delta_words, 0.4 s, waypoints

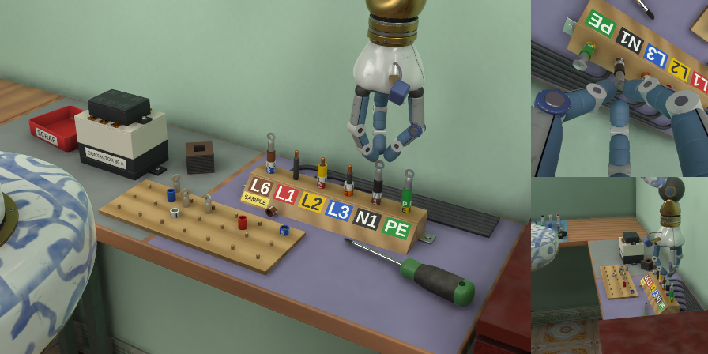R 156 411 827, 0 100 0, -85 0 53, 9, tips 0 -12 147, 11 6 147, -11 7 147. Base. Camera 1243, 0 48 88, 100 -1 0

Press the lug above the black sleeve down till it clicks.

R close 9t500508500i494496500m507496500 B500500500
